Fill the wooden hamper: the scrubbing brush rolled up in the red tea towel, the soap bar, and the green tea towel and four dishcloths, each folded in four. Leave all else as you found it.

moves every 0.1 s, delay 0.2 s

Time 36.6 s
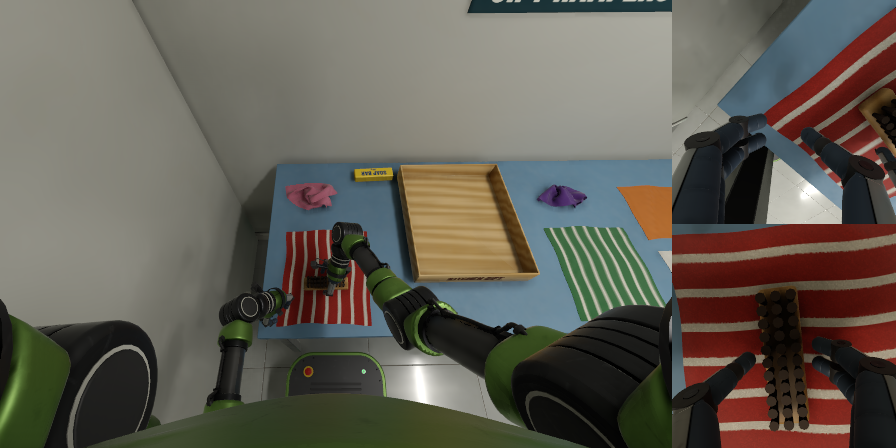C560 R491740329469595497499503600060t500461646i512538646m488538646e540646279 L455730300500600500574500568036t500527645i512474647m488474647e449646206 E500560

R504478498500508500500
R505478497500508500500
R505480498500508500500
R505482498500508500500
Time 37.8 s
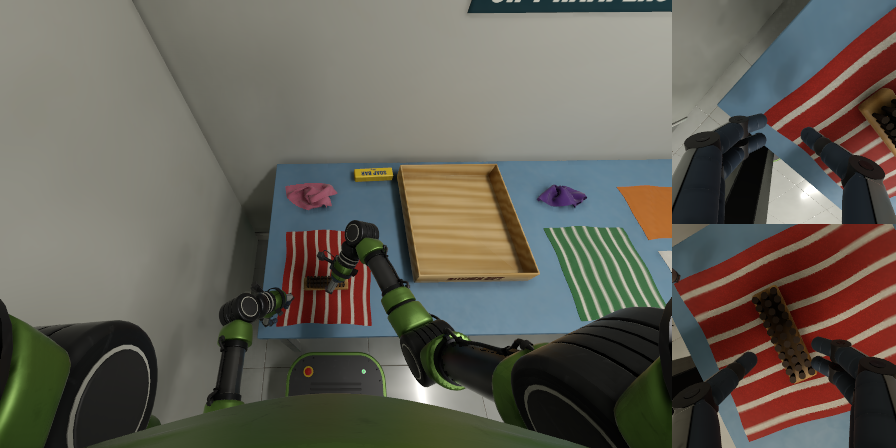C560 R497726327472596505535505593056t500463646i512537646m488536647e549652263 L455730300500600500574500568036t500527645i512474647m488474647e448646207 E500560

R512498489497518497500i500499500 Lt500501500
R513498488497518498500t500500501m500499500 Lt500501500
R514497487497517498500i500499500
R514497487498517497500t500501500i500500501m500499500
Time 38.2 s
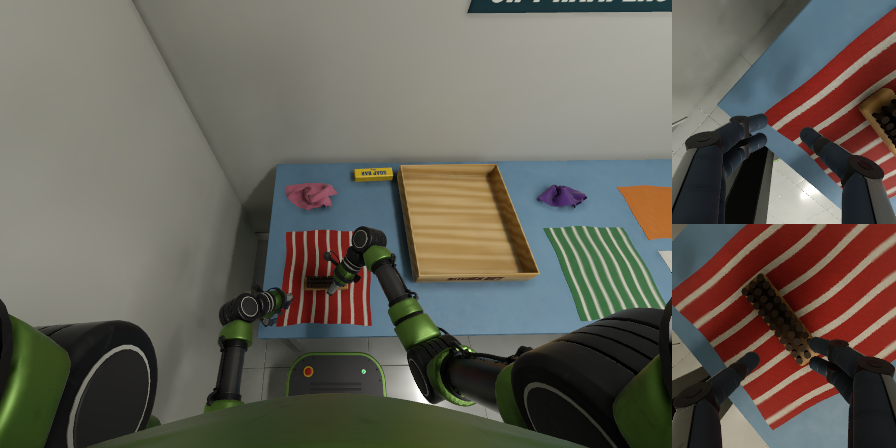C560 R501726324477597507555507583053t500465645i512535646m488534647e552653257 L455730300500600500574500568034t500526645i512475647m488475647e449646207 E500560

R513498486497517497500i500498500 Lt500499500
R513499486497518497500i500499500
R513499486497518497500t500504499i500497499m500497499
R513499486497517497500t500502500i500498500m500498500
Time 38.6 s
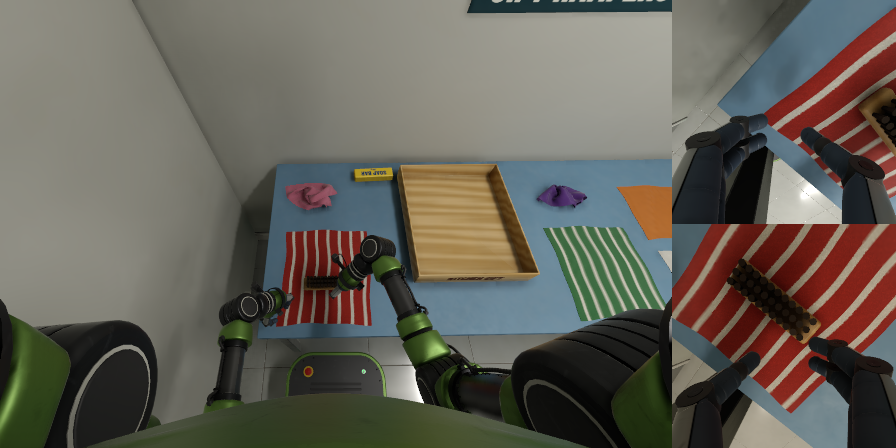C560 R506725319482598507572508569051t500466646i512534647m488534647e555654248 L455730300500600500574500568034t500526645i512475647m488475647e448646207 E500560

R512499487497517497500t500505499i500496500m500496500
R511499487497517497500t500501500i500498500m500499500
R510499488497518497500m500499500
R509499489497518497500
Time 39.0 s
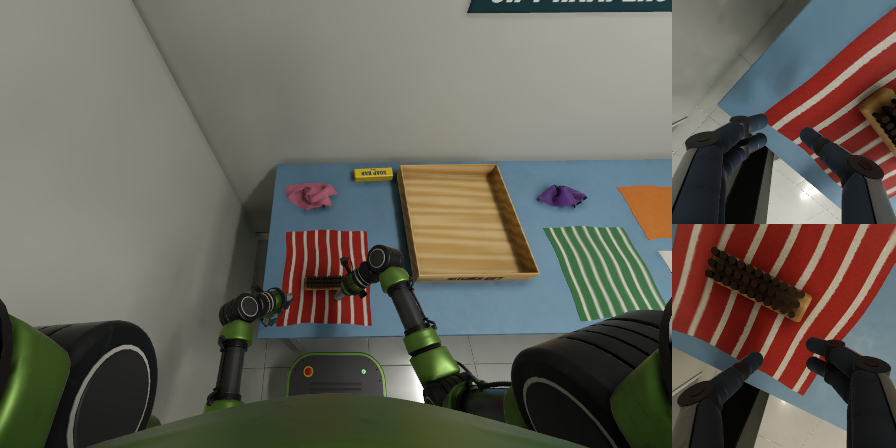C560 R511725315488599507586507551044t500470645i512531646m488531646e557654240 L455730300500600500574500568034t500526645i512475647m488475647e448646207 E500560

R509500490498518498500i500499500m500499500
R508500491498519499500i500500501m500501500
R507501491499519499500t500504500i500497500m500497500
R507502491499519499500t500501500i500498500m500498500
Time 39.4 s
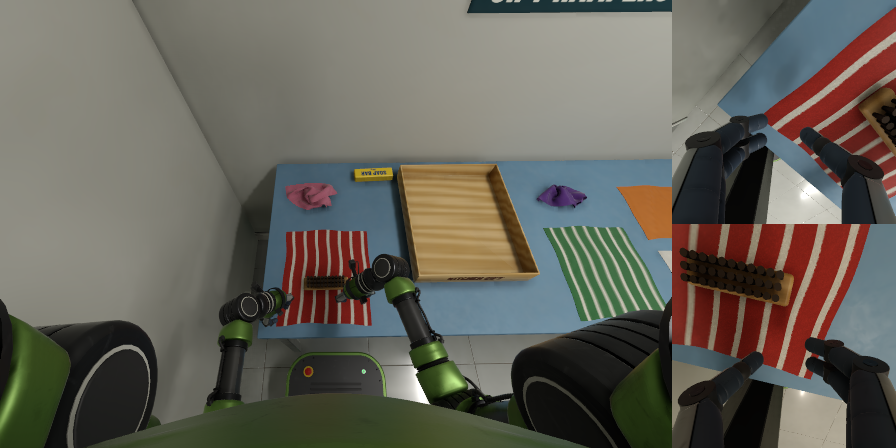C560 R515725311492600505595506530044t500469645i512530646m488530646e559653233 L455730300500600500574500568034t500526645i512475647m488475647e448646207 E500560

R507503491499519499500t500505499i500495499m500496500
R507503491498520499500t500500501i500499500m500498500
R506504491498520499500t500503500i500498500m500498500 Li500501500m500501500
R506504491498519499500t500499500i500500501m500500501
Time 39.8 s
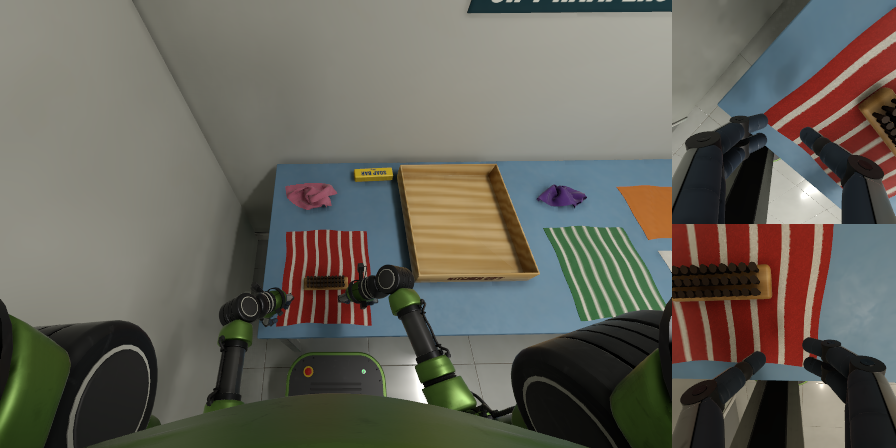C560 R517725308495600505600505505037t500473645i512527646m488527646e561652226 L455730300500600500574500568034t500526645i512475647m488475647e448646207 E500560

R506505491499519499500i500499500
R505506492499520499500t500501500
R505507492499520499500t500501501m500498500
R505506492499519499500t500499500
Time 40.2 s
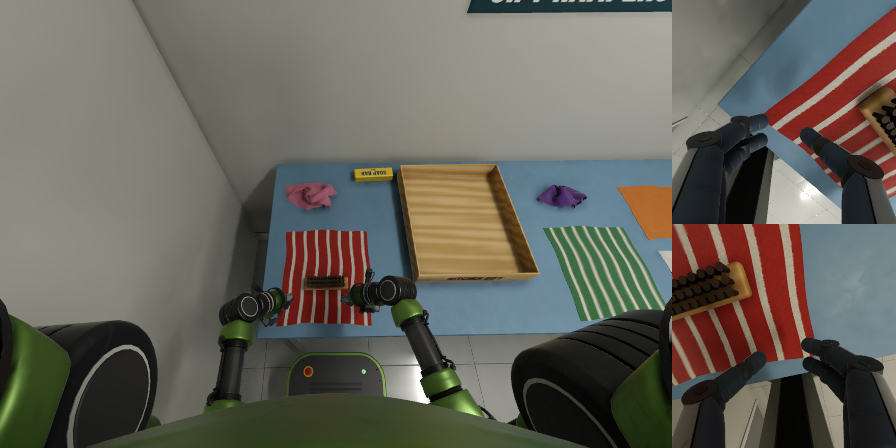C560 R519727305497600503598504480037t500472645i512526647m488527647e563650221 L455730300500600500574500568033t500526645i512475647m488475647e448646207 E500560

R505507492498519499500t500503499i500496499m500495499
R504507492498519499500t500501500i500499500m500499500 Lt500499500
R503507493498520499500t500505499i500497499m500497499
R503507493499519499500t500499501i500501501m500499500
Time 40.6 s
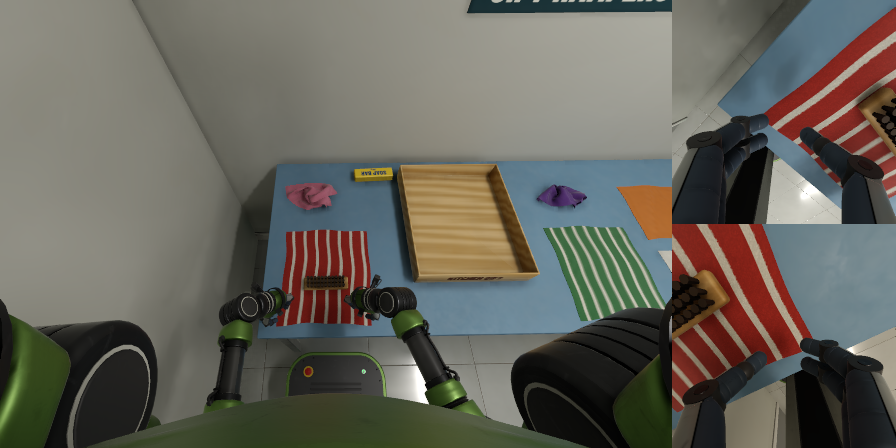C560 R521730302499600501590502457033t500474645i512524646m488524647e566649217 L455730300500600500574500568033t500526645i512476647m488476647e448646207 E500560

R502505495500513499500t500500501i500500501m500500499
Rm500501500
Ri500499500
hold
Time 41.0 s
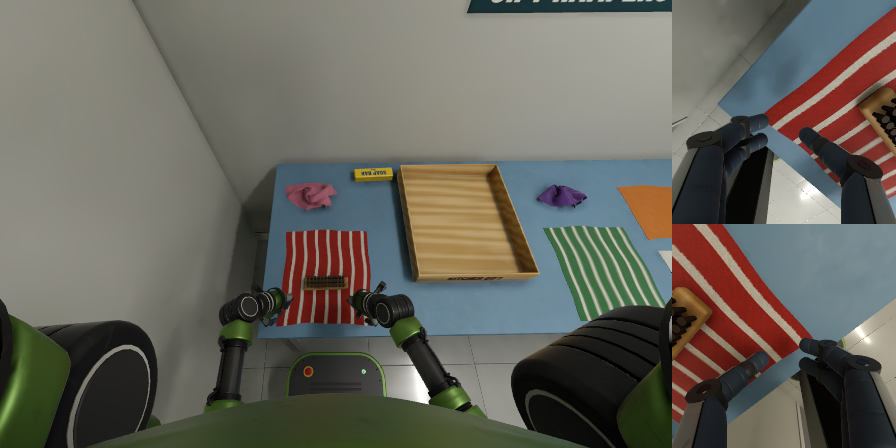C560 R522732300500600500580500439032t500475646i512525647m488523646e569648215 L455730300500600500574500568032t500525645i512476647m488476647e448646207 E500560

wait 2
R500504500500501500500 L501505499
R500508500500502500500 L502510499499499500500
R500511501500502500500 L503513499
R500511501500502500500 L504514499
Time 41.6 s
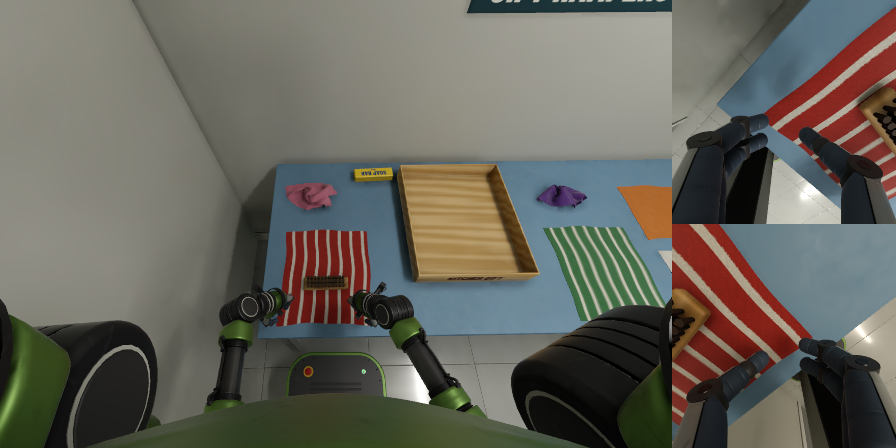C560 R522733300500600500579500439032t500475646i512524647m488524646e569648215 L455731300500600500574500568032t500525645i512476647m488476647e448646207 E500560

R499511501500503500500 L504514499500499501500
R499511500500503500500 L503514499
R499511500500503500500 L503514499500499500500
R500511500500503500500 L503514498500499500500
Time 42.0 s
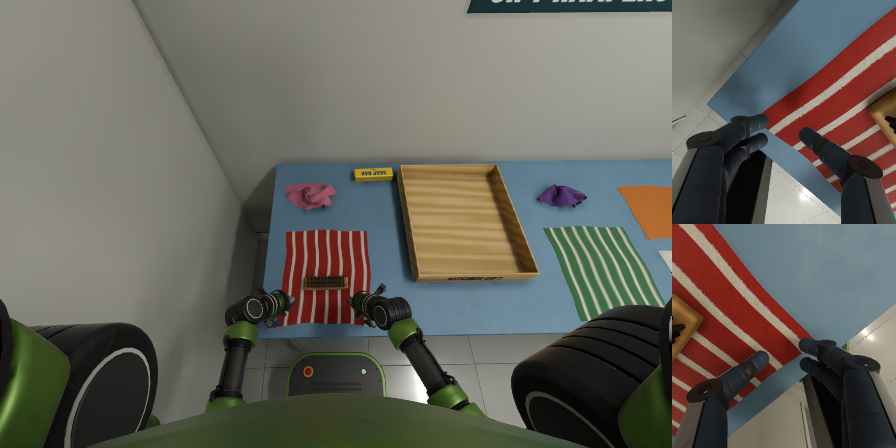C560 R522737300500600500577500436032t500475646i512524647m488524646e569648216 L456736300500600500573501569032t500525645i512476647m488476647e447647208 E500560

R500511500 L503514499500498500500
R500511501500502500500 L503513499
hold
L501504499
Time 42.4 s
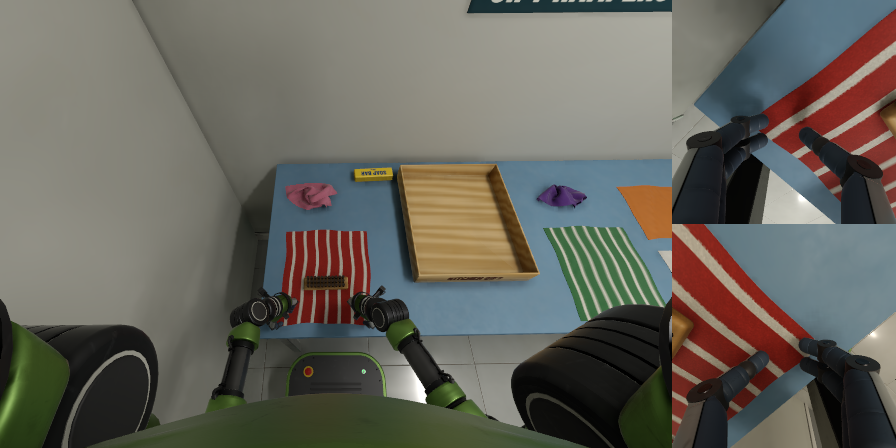C560 R522741300500600500575500434032t500475646i512524647m488524646e569649218 L457741300499600499572501570032t500525645i512476647m488476647e445647210 E500560

hold
R500500499
hold
hold
R500501500 L500500500
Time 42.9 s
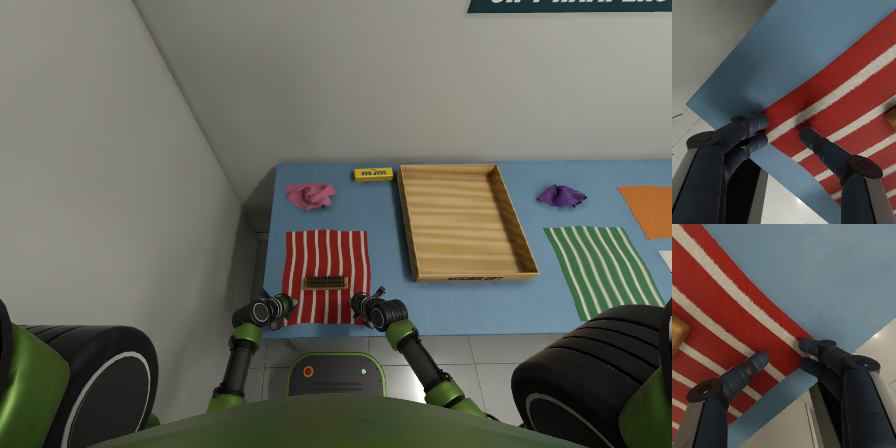C560 R522743300500600500574500433032t500475646i512524647m488524646e568649219 L458743299499600499571501570032t500525645i512476647m488476647e445648211 E500560

R500502500 L500502500
R500502500
hold
hold
hold
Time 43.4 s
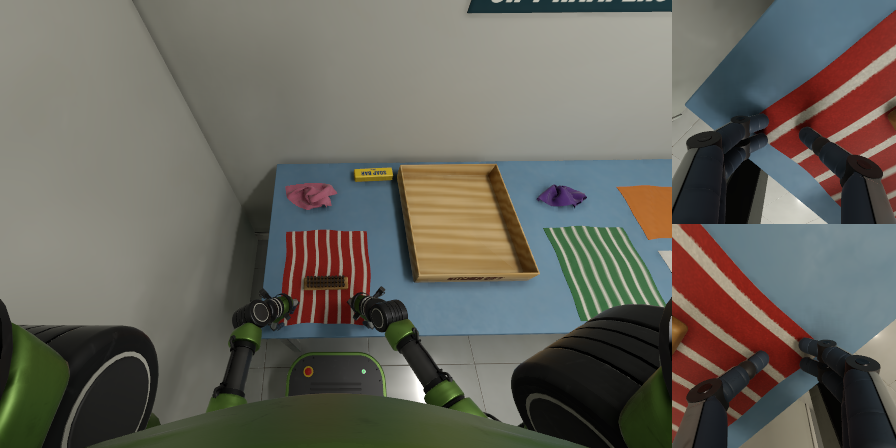C560 R522743300501600500574500433032t500475646i512524647m488524646e568649219 L458743299499600499571501570032t500525645i512476647m488476647e445648211 E500560

hold
hold
Lt500501500
L500501500
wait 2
R500501500 L500502500
R500502500 Li500501500m500501500
L500503500t500501501
hold
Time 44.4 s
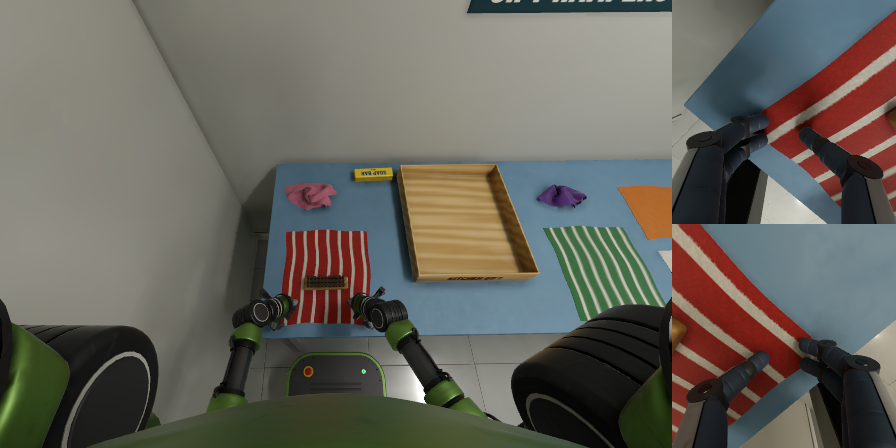C560 R522744301500600500574500433032t500475646i512524647m488524646e568649219 L458744300499600499571501570032t500525645i512476646m488476647e445648211 E500560

Rt500499499
hold
R500501500 Lt500502501
L499503500499500501500t500501500
R499501501t500508498i500494498m500494499 L500503500t500494498i500505499m500505499
R498501501t500517494i500487496m500487496 L501503501t500487496i500510497m500510497
Rt500524490i500481493m500481493 L501502501t500479492i500516495m500516495
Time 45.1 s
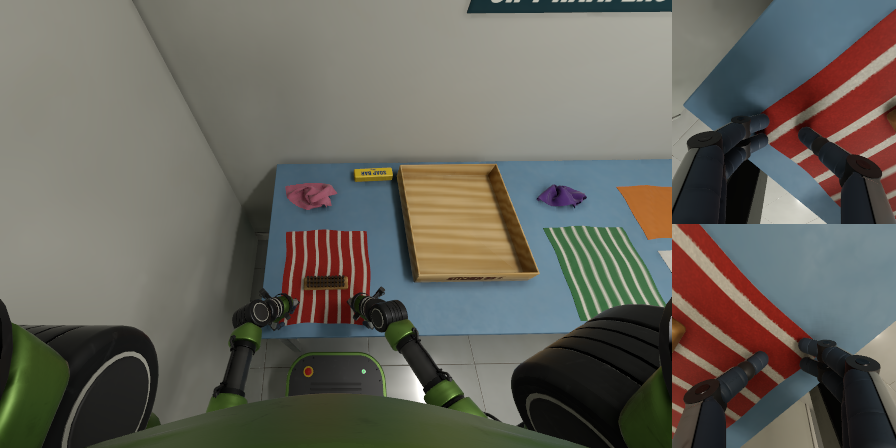C560 R522744301501600500574500433032t500475645i512524647m488524646e568650220 L458744300500600500571501570031t500524645i512476646m488476646e445648212 E500560

R498500502t500518493i500485495m500485495 L501501501t500478490i500518494m500518494
Rt500491506i500506504m500506504 L502500502t500484493i500514495m500514495
R498500501t500490507i500506505m500506505 Lt500493498i500508498m500508498
R498500501t500488506i500508504m500508504 L502500502t500516509i500490505m500490505
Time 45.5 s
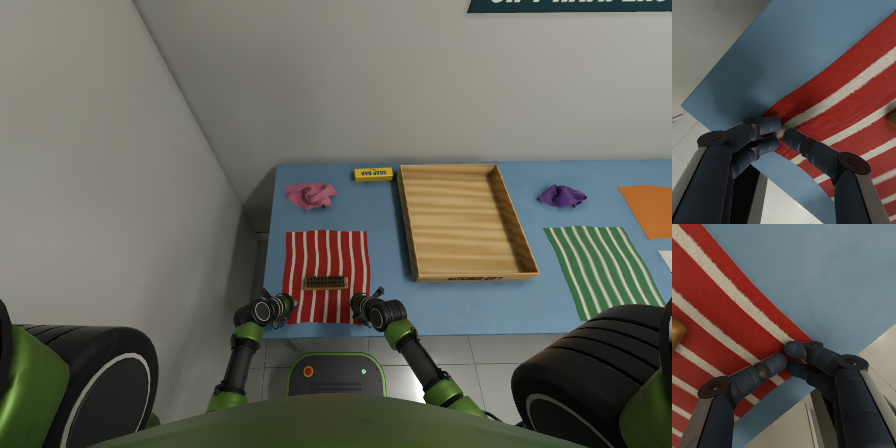C560 R521744301501600500574500433000t500497637i512507641m488507641e568650220 L458744300499600499571502570000t500504638i512491642m488491642e444648212 E500560

Rt500495502 Li500490505m500490505
R499500501t500502500i500498500m500499500 L502499502t500509505i500495503m500495503
R498501501t500511495i500491497m500492497 L502500501t500503502i500499502m500498502
R498501502t500520491i500485494m500485494 L502501501t500496499i500503500m500502500
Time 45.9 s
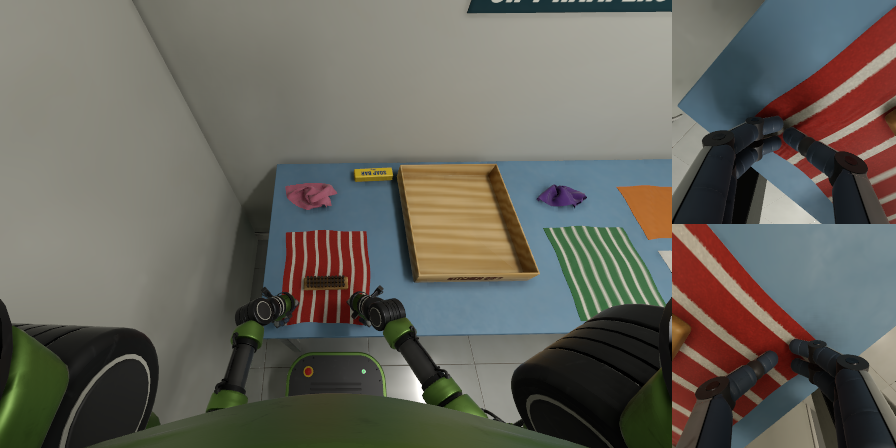C560 R521744302500600500574500433013t500484644i512515646m488514646e568650221 L459744301499600499571502570004t500510643i512489644m488489644e444648213 E500560

R498500502t500520489i500483493m500483493 L501501501t500486494i500510496m500510496
R498499502t500514493 L502501502t500478488i500517492m500518492
R498499501t500492507i500504505m500504505 Lt500482490i500515493
R498500501i500503504 L502499502t500488493
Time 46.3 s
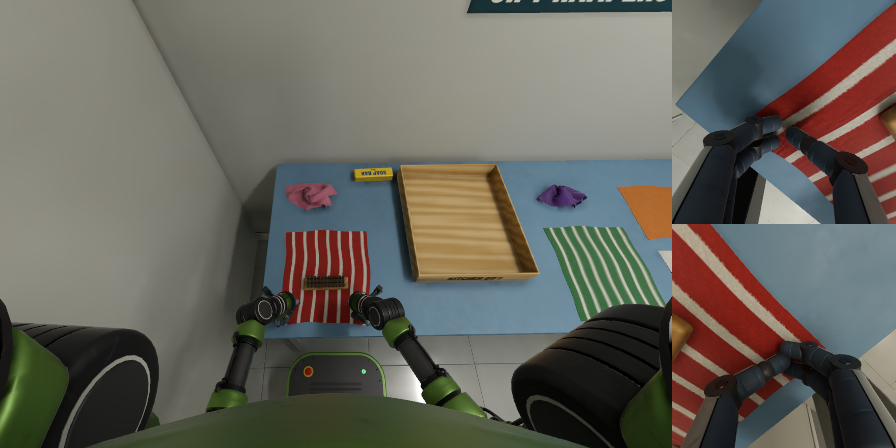C560 R520744302501600500574500433000t500498639i512504642m488504642e568650221 L459744301499600499571502570000t500508642i512491645m488491644e444648213 E500560

R498500501t500494505i500501503m500502503 Lt500509506i500495504m500495504
Rt500501502i500497501m500497501 Lt500508506i500497504m500497504
Rt500503501i500496501 L501500500t500506505
Rt500504500i500495500m500496500 Lt500500503i500502502m500502502
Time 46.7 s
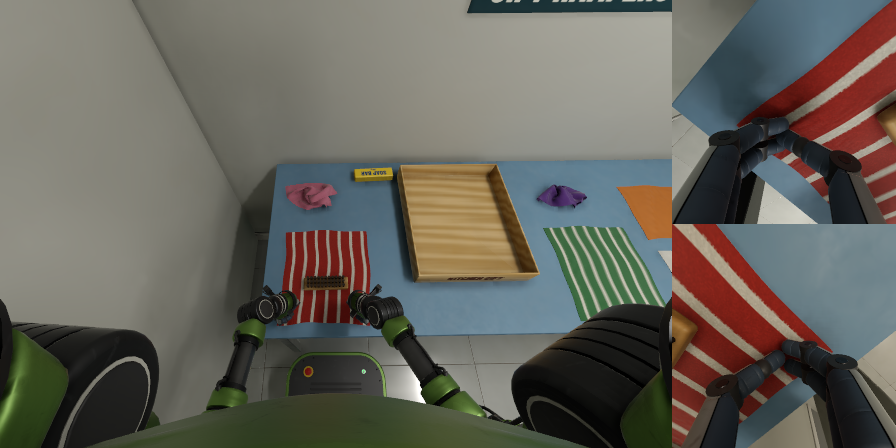C560 R519744303500600500574500433000t500492645i512506646m488507646e568650222 L460744302499600499571502570000t500502640i512495643m488495643e443649214 E500560

Rt500505500m500495500 Li500503501m500503501
Rt500509496i500493497m500494497 Lt500496501i500504501m500504501
Rt500519490i500485493m500486493 Lt500495500i500505500m500505500
Rt500527482i500478487m500479488 Lt500491496i500507497m500507497
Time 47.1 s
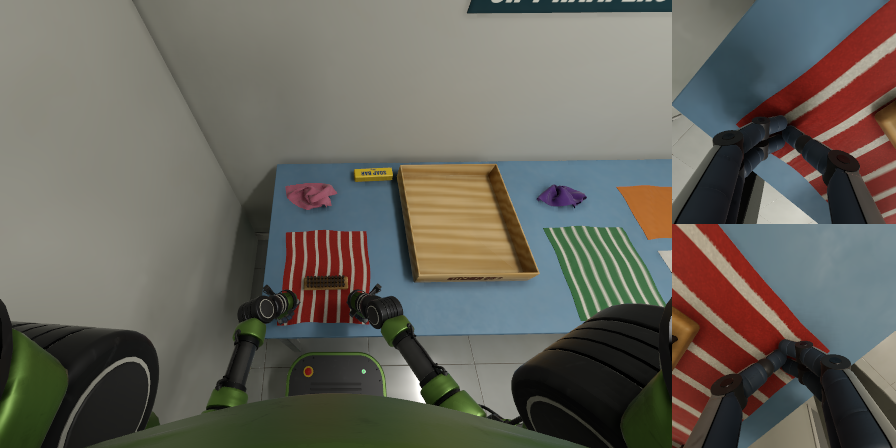C560 R519744303500600500574500433000t500494646i512503647m488504647e568650222 L460744302499600499571502570000t500507646i512495647m488495647e443649214 E500560

Ri500479488m500480489 Lt500481489i500515492m500515492
Rt500523485 Lt500473483i500522488m500522488
Ri500482490m500483490 Lm500520489
hold
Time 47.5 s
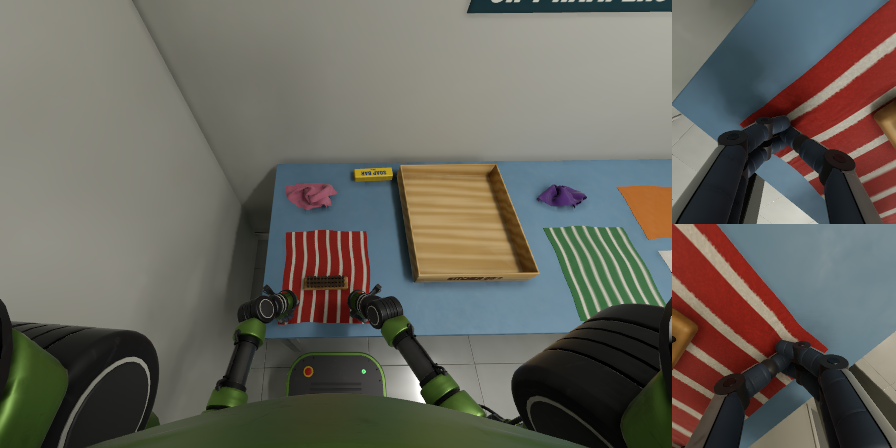C560 R519744303500600500574500433000t500500643i512500646m488500645e568650222 L460744302499600499571502570000t500504645i512498646m488498646e443649214 E500560

hold
Li500519489
Lt500478486
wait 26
R500497500 L500498499
R500494500 L500495499
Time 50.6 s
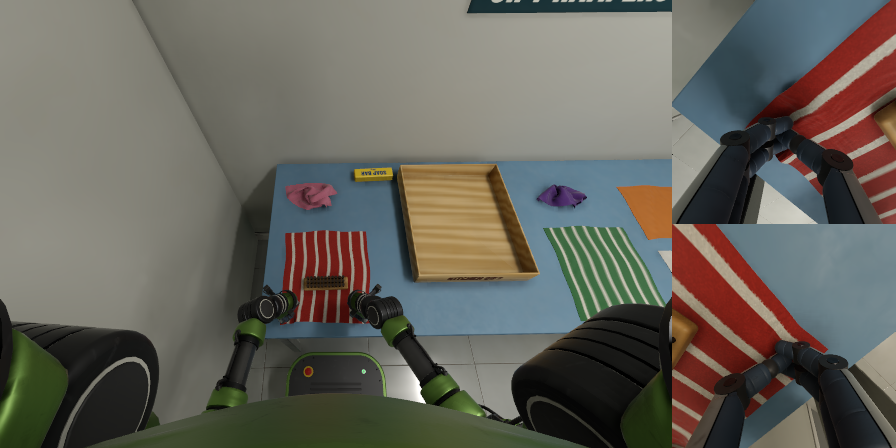C560 R519744303500600500574500433000t500500643i512500645m488500645e568650222 L460744302499600499571502570000t500500644i512501646m488500646e443649214 E500560

R500493500 L500494500
hold
L500498500
R500499500t500495502i500504501m500504501 Lt500505502i500496501m500496501
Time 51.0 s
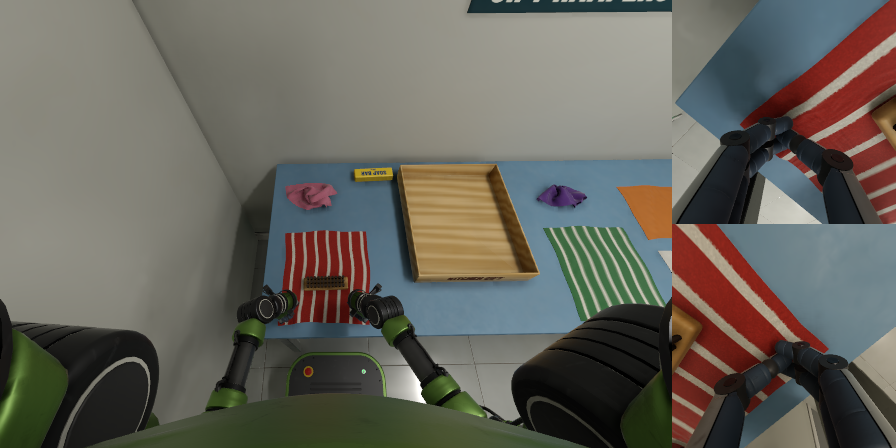C560 R519742303500600500574500433000t500500643i512500646m488500645e568650221 L460742302499600499571502570000t500500644i512501646m488500646e443648213 E500560

Rt500494502i500505501 Li500495501m500495501
R500500500t500496501 Lt500505501i500495501
Rt500501499i500500499m500499499 Lt500503500
Rt500499500i500501500m500501500 Lt500502500i500499500m500499500
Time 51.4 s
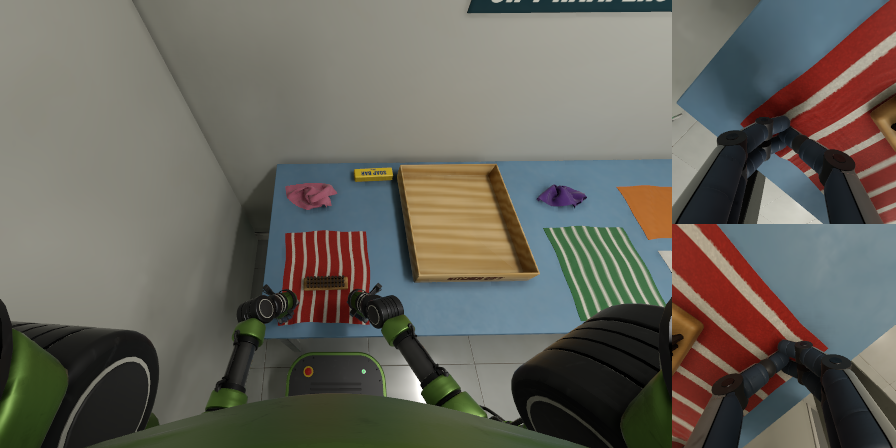C560 R519742303500600500574500433000t500497644i512503646m488503646e568650221 L460742302499600499571502570000t500504645i512497646m488496646e443648213 E500560

Rt500499500m500501500 Lt500500499m500500499
Li500501500
hold
R501498499t500497500i500502500m500502500 L500498499t500502500i500499500m500499501
R501497499t500495501i500504501m500503501 L500497499t500503501i500497500m500497501
R502496499t500486502i500514502m500513502 L499496498t500513502i500487501m500487502
R502496499t500488502i500511502m500510502 L499496498t500511501i500490501m500490501
Rt500489501i500511501m500512501 Lt500511501i500489501m500489501
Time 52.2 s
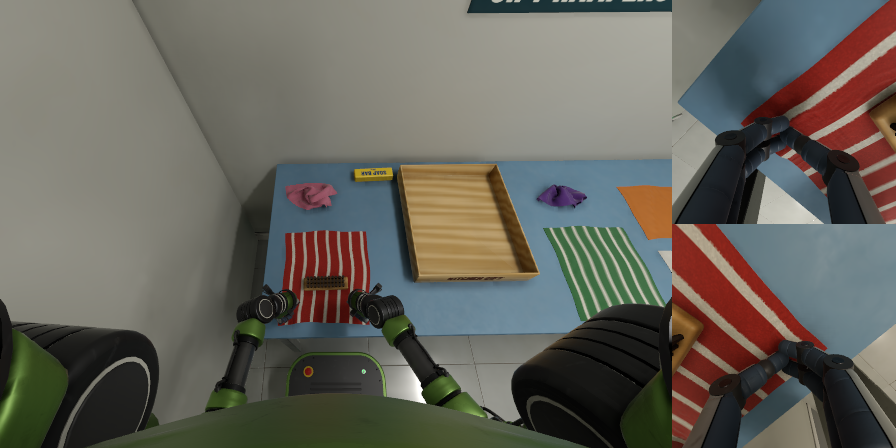C560 R520742303500600500574500433000t500496643i512504646m488504645e568650221 L460742302499600499571502570000t500505644i512497646m488496646e443648213 E500560

Rt500491500i500509500m500510500 Lt500509500i500490500m500490500
Ri500507499 Lm500493500
hold
Rt500499500m500501500
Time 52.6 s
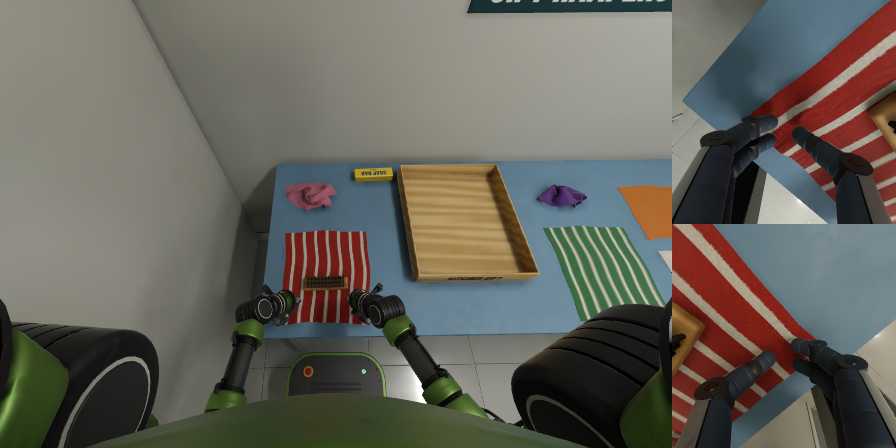C560 R520741303500600500574500433020t500481645i512517647m488518647e568650220 L460741302499600499571502570018t500519645i512483647m488483647e443648212 E500560

Rt500498500i500503500m500502500 Lt500501500i500498500m500498500
Lt500502501m500498500
hold
Rt500497500i500503500m500503499 Lt500504500i500497500m500496500
Ri500502500
Rm500502500
Rt500498500i500502500m500502500
Rt500497500i500503500m500503500 Lt500503500i500497500m500497500
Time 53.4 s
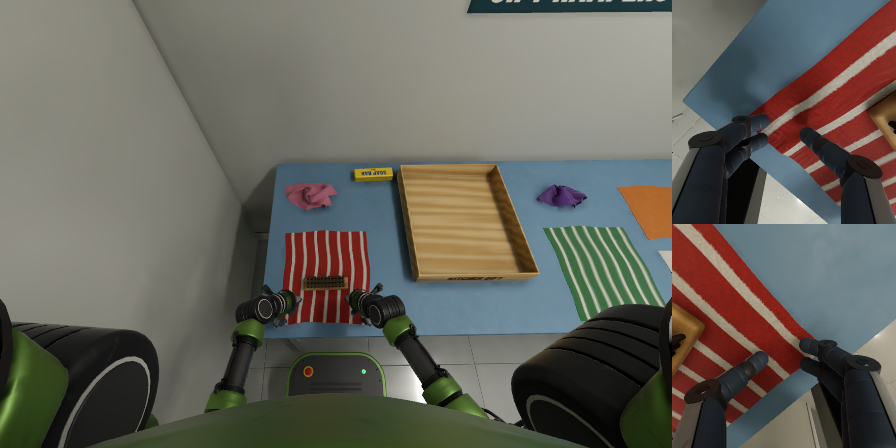C560 R520741303500600500574500433034t500474645i512525647m488525646e568650220 L460741302499600499571502570034t500526646i512475647m488475647e443648212 E500560

Rt500498500
Lt500502500
Rt500498500i500502500m500502500 Li500498500
Rt500497500i500503500m500503500 Lt500502500i500497500m500497500
hold
Lt500502500
Rt500498500i500502500m500502500
Rt500497500i500503500m500503500 Lt500503500i500497500m500497500
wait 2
Rt500498500i500502500m500502500
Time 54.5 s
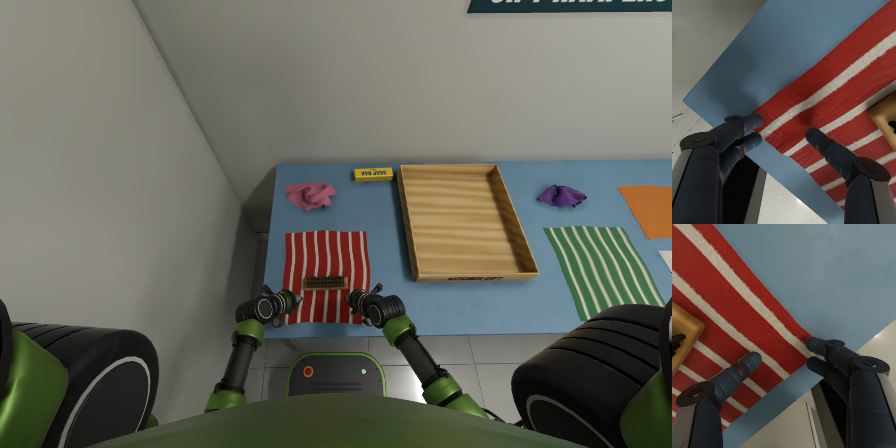C560 R520741303500600500574500433049t500466645i512532647m488532646e568650220 L460741302499600499571502570048t500533646i512468647m488468647e443648212 E500560

Rt500497500i500503500m500503500 Lt500503500i500497500m500497500
Rt500498500
hold
Rt500498500i500502500m500502500
Rt500497500i500503500m500503500 Lt500503500i500497500m500497500
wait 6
R499500500
hold
hold
hold
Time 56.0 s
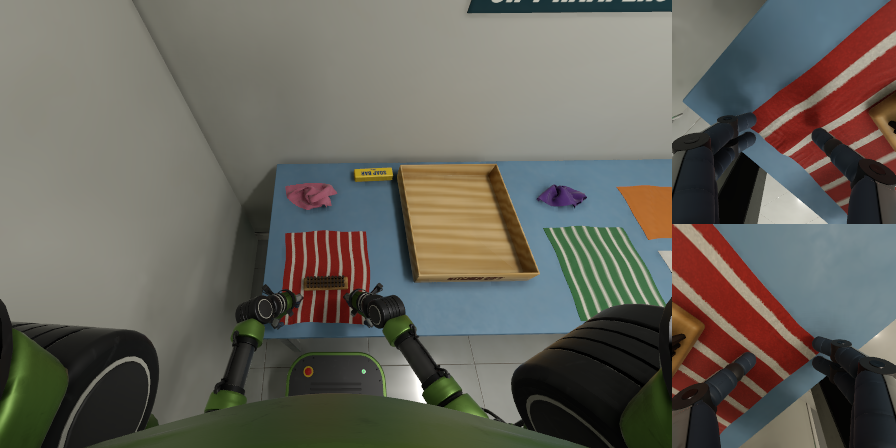C560 R520741303500600500574500433060t500461645i512538647m488538646e568650220 L460741302499600499571502570059t500539645i512463647m488462647e443648212 E500560

R495501502 L504501502
R491502504 L507502503
R490503504499501500500 L507503504
R492504503 L506503504
R496504502499500499500 L503504502
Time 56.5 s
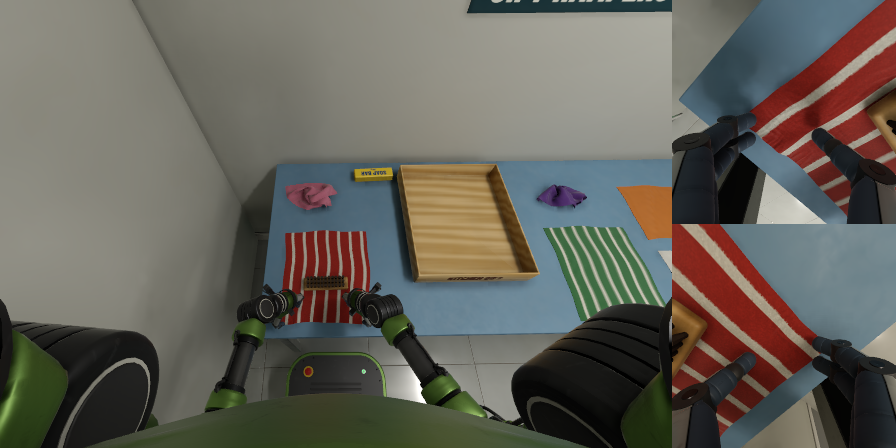C560 R518741303501600500574500433060t500461645i512538647m488538646e568650222 L461741302499600499571502570059t500539645i512463647m488462647e442648213 E500560

R498504501 L502504500
R500504500 L500504499
R500504499 L500504500
R500504499 L500504500
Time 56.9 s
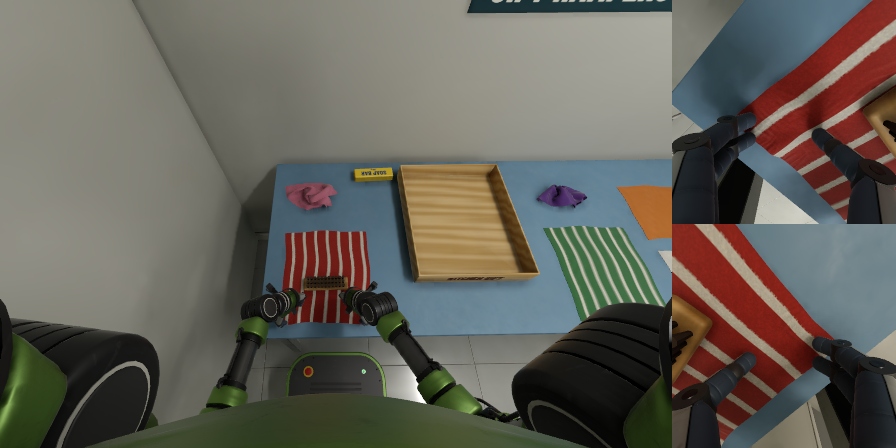C560 R516743304501600499574498433060t500461645i512538647m488538646e567651225 L462743303499600499571502570059t500539645i512463647m488462647e442649214 E500560

R500504499 L500504500
L500504499t500501500
R501503499
hold
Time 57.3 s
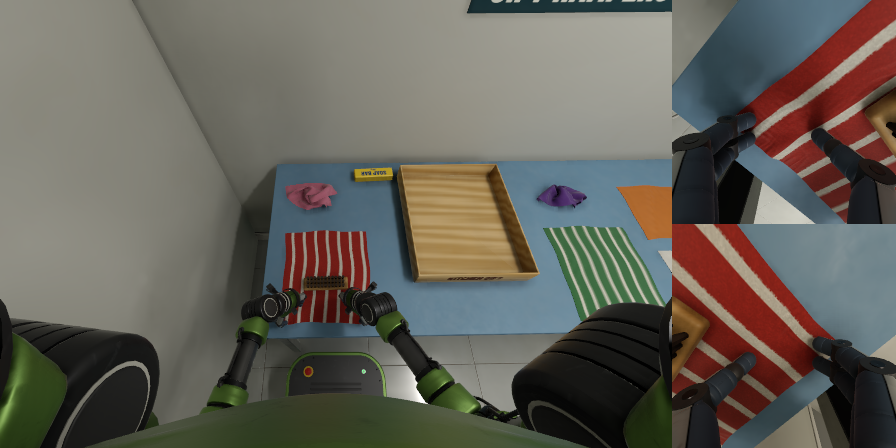C560 R516744304501600499574498433060t500461645i512538647m488538646e567651226 L462744303499600499571501570059t500538645i512462647m488462647e442649215 E500560

Li500499500
Lt500502501
Ri500499500 Lt500500501i500501500m500501500
R500503500t500505500i500496500m500496500
Rt500510499i500493499m500493499 L500504500
R500503500t500516497i500488498m500488498 L501504500t500494499i500505499m500505499
